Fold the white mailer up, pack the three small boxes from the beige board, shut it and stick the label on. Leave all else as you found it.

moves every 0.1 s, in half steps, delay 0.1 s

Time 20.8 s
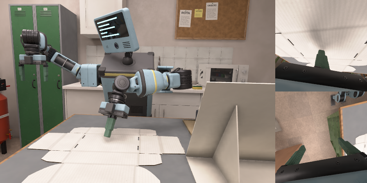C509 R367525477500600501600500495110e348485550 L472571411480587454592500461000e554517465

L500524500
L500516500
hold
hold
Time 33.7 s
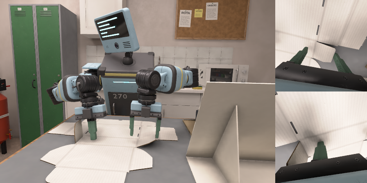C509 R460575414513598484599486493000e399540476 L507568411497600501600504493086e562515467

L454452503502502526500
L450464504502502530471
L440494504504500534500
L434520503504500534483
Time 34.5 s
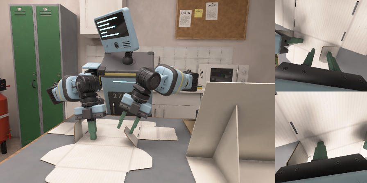C509 R459575415513598484599485493000e399540476 L488566412461592504592539493040e562520466

L484536501
L494510498
L500484498500500494500
L506458498501500484500
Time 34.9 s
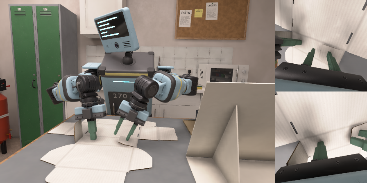C509 R459575415513598484599486493000e399540476 L485571412459591503591541493040e562524466

L514440497498500478500
L518440499498500476500
L518440497498500476500
L512444497498502478500
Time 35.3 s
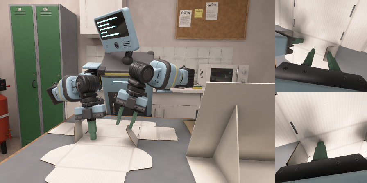C509 R459575415513598484599485493000e399539476 L488558412474597502596526493040e557515466

L506464498499500486500
L502488498500500494500
hold
hold
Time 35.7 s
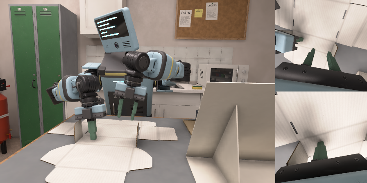C509 R459575415513598484599485493000e399539476 L490552412483598501598517493040e552509466

hold
hold
L498502498
L498504496
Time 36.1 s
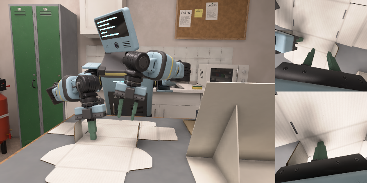C509 R459575415513598484599485493000e399539476 L490552412483598501598517492040e552509466

hold
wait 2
R502504502
R499490508502498500500
R487482545502488500500
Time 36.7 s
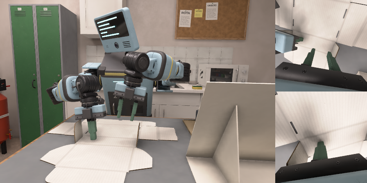C509 R459575415513598484599486493000e399539476 L489552412483598501598517492040e551509466

R476476584502474498511e433504523 L498500502502498500503
R475482602502458502500e430504527 L489510513510488499500
R485486603502446506527e448502524 L480522523518476499503e482506499
R499490594501438508500e467500516 L478530528522470496500
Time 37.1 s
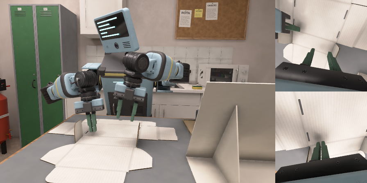C509 R456571429515598488598486510011e388540480 L488553413483598504598518496043e550510466

R508494584501434510518e479488510 L478530528522470496504
R511498577499432512500e488478503 L476532528522470498500
R515496575499432512518e490464499 L476528526522470498503
R519498571499434512500e502470494 L476530528522470498500
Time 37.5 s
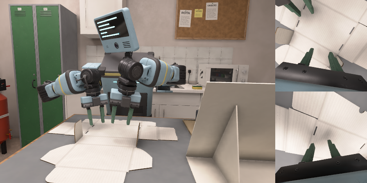C509 R456569448513599494584493554043e382538482 L483560418482597515597514521050e546513466

R525500566497434512515e515476489 L476530530522470498503
R536504560497434512500e525470484 L476528528522470498500
R546508553499436512513e537472479 L476528528522470498504
R555512544499436512500e556484474 L476528528522470498500
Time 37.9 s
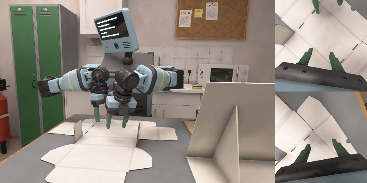C509 R462570462506600496548501588072e384532480 L478566425479594527589508544056e544518465

R557518538499440512500 L478530526522474498500
R535528520499462508500 L485528515514484499500
R512534503498486502500 L494528506
R500526496 L500528500
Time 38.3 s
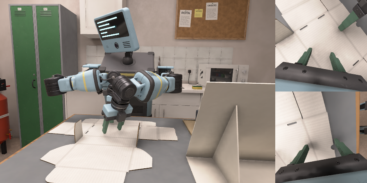C509 R472573470500600495509505599086e395530476 L474572430474590535580499560060e542522465

L500526500
L502522498
hold
hold
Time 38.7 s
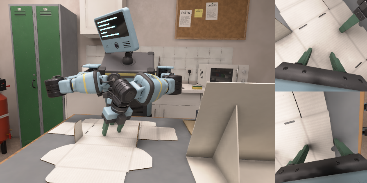C509 R472575470500600496508504600085e395532476 L473574430473590535580500561060e542524465

R497510490
R497506482
R494504476496502500500
R494500472
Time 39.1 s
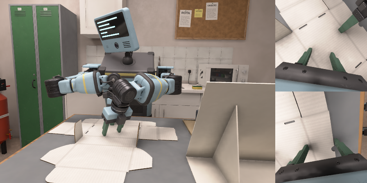C509 R472575469500600497508503600086e395532476 L473574430473590535580500561060e542524465

R494490474486502501500
R497478480478502502500 L500524502500500500500
R499470484472504502500
R499468482470504502500
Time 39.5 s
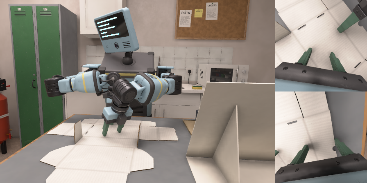C509 R471573467499600491508509599087e395530476 L474574429473590535579500561060e542524465

R499468480470502502500e500454498
R499468480470502502500e496440500
R498466478466504502500e504444502
R498464476464504501494
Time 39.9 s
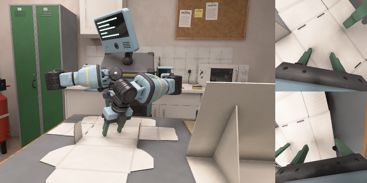C509 R471567467498596473507527596087e395522475 L474574429473590535579500561060e542524465

R496466470472502494500
R495470464481500485486
R495480462496500476500
R495494460506498474500
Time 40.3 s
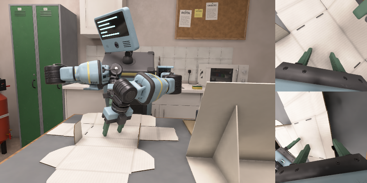C509 R471560464502591458508542591071e393516477 L474574429473590534579500561059e542523465

R496502468505498482500
hold
hold
hold
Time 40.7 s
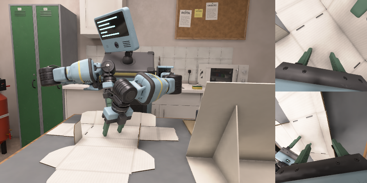C509 R471557461514592465511534593071e386519479 L474574429473590534579500561059e542523465

R482510473495500488491
R465510462500498476482
R449516456498498472500
R451512463496496470489
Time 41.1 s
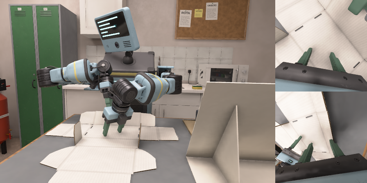C509 R468558459521592466513532594053e380522483 L474574429473590535579500561059e542523465

R456512467496496474500
R461520463496496478493
R473532458497498486500
R485534463500498494495
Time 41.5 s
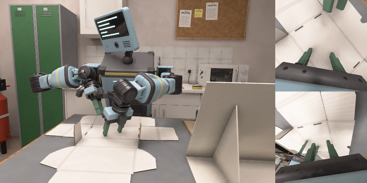C509 R458561451539585466516531594035e365530494 L474574429473590535579500561059e543523465

R492504497504500502500
R492468533508500505500
R488452553513500509500
R482454557517498511500e496454500
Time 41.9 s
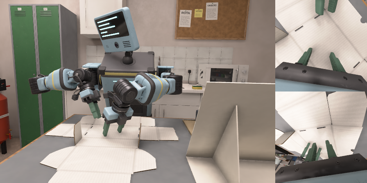C509 R456562450540586468515528595030e363531496 L474574429473590535579500561059e543523465

R478454556517498511500
R475456548517498511500
R484472529
R493490511
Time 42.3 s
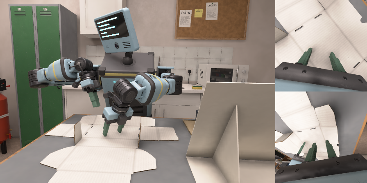C509 R452552462534592478512519597030e362523496 L474574429473590535579500561059e543524465

R498500500
R500500498502500500500
R500502498
R504504500500500502515
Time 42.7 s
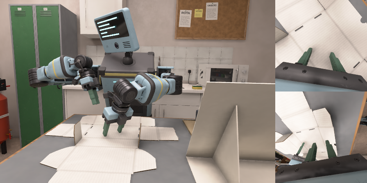C509 R451550463533592480512517598030e362522497 L474574429473590535579500561059e543524465

R527514512495500510500
R554524526487500521528
R569528533484500525500
R566528531484502525512
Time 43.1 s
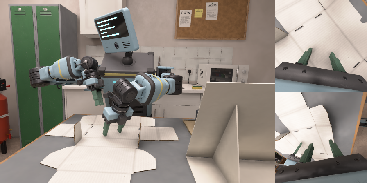C509 R457553467526594476510522597059e368520491 L474574429473590535579500561059e543524465

R556534522482502523500
R545544507480502523504
R525556482477504520500
R505560464477504514500e539512485
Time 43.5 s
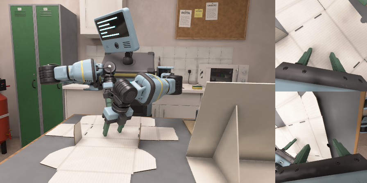C509 R469560472508592463506537593076e388516479 L474574429473590535579500561059e543524465

R497538458486502507500
R495506460
R496484468
R498474472
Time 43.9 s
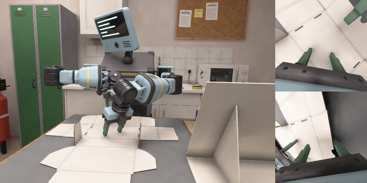C509 R470568464502588453505547588076e392518477 L474574429473590535579500561059e543523465

R498472472502498496500
R496474470507496489494
R496478470513496483500
R492482472514496477487
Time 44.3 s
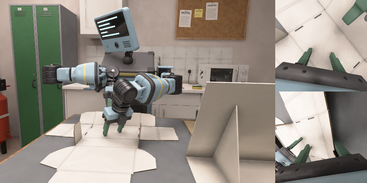C509 R470563459505589455505544589076e389516478 L474574429473590535579500561059e543523465

R480484473514494473500
R466486474512492471490
R456492471506494472500
R454500467502496472488
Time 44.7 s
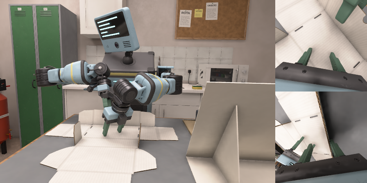C509 R467560454523591466508533594054e378521484 L474574429473590535579500561060e543523465

R455510461498496474500
R459520457498496476493
R469534454499498486500
R481538461500500494495
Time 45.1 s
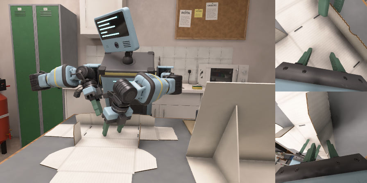C509 R458561447541585468511531595036e365528494 L474574429473590535579500561060e543523465

R487508493502500502500
R484476525507500508500
R481460545511498511500e492458505
R478452554515498513500e492454505
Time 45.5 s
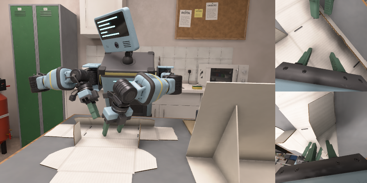C509 R455562446542586470511528595031e363529495 L474574429473590535579500562060e543523465

R474450554517498513500
R475454548515498511500
R484470529509498507500
R493490511504500504500
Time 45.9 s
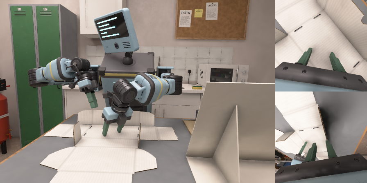C509 R450552457535592480508519598031e362521497 L474574429473590535579500562060e543524465

hold
hold
hold
R478510530502498500503
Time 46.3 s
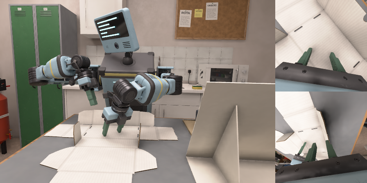C509 R449551459533592482507517598031e362520497 L474574429473590535579500562060e543524465

R454522561502498500505
R443534570504498500500
R448546560504498500505
R462568537504496500500
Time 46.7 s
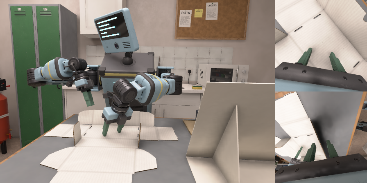C509 R442555469534593483506516599036e353522506 L474574429473590535579500562060e543524465

R473578510504496500512
R484550471e495514508
R494510440500500500518
R515490431
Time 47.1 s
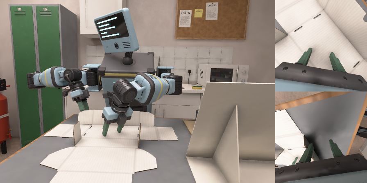C509 R435568472535593486504514599053e348528515 L474574429473590535579500562060e543524465

R534490437500502500506
R555490454500500500500
R568492473500500500483
R571498489
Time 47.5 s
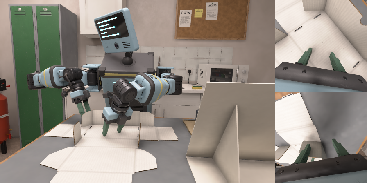C509 R442566460534593486504513599072e356528503 L474574429473590535579500562060e543524465

R564502497500500500465
R552504502e536494465
R542504499502500500471
R529504488508498499500
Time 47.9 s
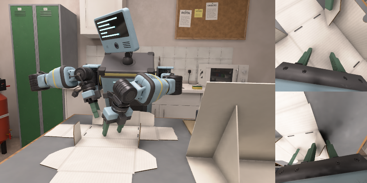C509 R455565459534593486504513599034e365527493 L474574429473590535579500561060e543524465

R518506477512498499500
R509506481
R503504490502500498517
R503504490500500496500
